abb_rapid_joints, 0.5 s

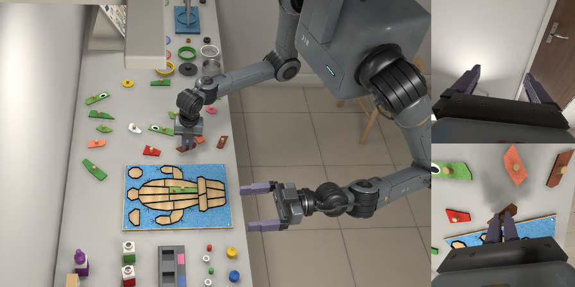R joints -9 0 -1 99 -25 -90 -40, 369 -209 56, 0 0 -100, -91 41 0, 11. L joints -36 14 22 137 -25 -7 29, 428 296 399, 97 -26 -3, 26 97 0, 94. Torso joints 572. Base. Camera 875 893 1470, -32 -57 -75, -91 40 8
T_ROB_R: MoveAbsJ [-9.3,0.0,-0.5,99.3,-25.3,-90.0,-40.1], vmax, fine, tool0;
T_ROB_R: g_MoveTo 10.7;
T_ROB_L: MoveAbsJ [-35.6,14.0,22.3,137.2,-24.8,-6.8,28.7], vmax, fine, tool0;
T_ROB_L: g_MoveTo 94.0;
Set_torso [572.2];
Set_base [0.0,0.0,0.0];

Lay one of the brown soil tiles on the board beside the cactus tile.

T_ROB_R: MoveAbsJ [-6.2,-1.0,-8.2,98.7,-35.2,-93.3,-51.1], vmax, fine, tool0;
T_ROB_R: g_MoveTo 0.0;
